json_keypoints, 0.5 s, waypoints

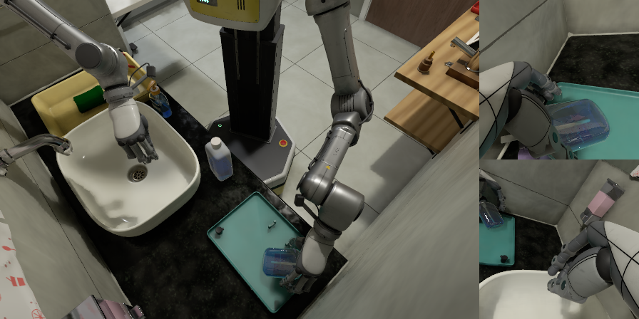R 565 -30 247, 9 18 -98, 83 53 18, 3, tips 17 41 134, 26 60 135, 7 60 135, -11 44 72. L 659 381 66, 5 -36 -93, -99 -16 1, 94, tips 10 3 135, 25 -106 136, 7 -107 136, -12 -108 132. Base. Camera 844 350 856, -47 -22 -85, -36 93 -4
{"right": {"points": [554.1, -52.3, 364.2, 555.8, -36.4, 244.8, 574.9, -24.0, 248.9], "thumb": [17.0, 41.0, 134.2], "index": [25.7, 60.4, 135.1], "middle": [6.8, 60.2, 135.2], "ring": [-10.7, 43.7, 71.5]}, "left": {"points": [652.2, 423.7, 177.9, 602.5, 371.4, 66.4, 714.6, 390.1, 65.6], "thumb": [9.7, 3.2, 134.7], "index": [24.7, -106.4, 136.2], "middle": [6.6, -107.0, 135.5], "ring": [-11.6, -108.0, 131.7]}, "base": [0.0, 0.0, 0.000]}

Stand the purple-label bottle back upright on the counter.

{"right": {"points": [554.1, -52.6, 364.2, 555.8, -36.6, 244.7, 574.9, -24.2, 248.9], "thumb": [17.1, 40.8, 134.7], "middle": [6.7, 60.3, 135.2], "ring": [-10.6, 43.7, 71.8]}, "left": {"points": [651.4, 422.8, 164.0, 601.0, 370.5, 52.0, 716.2, 390.2, 52.0], "thumb": [8.8, 5.5, 134.0], "index": [24.5, -107.5, 134.9], "middle": [6.6, -107.5, 135.4]}}
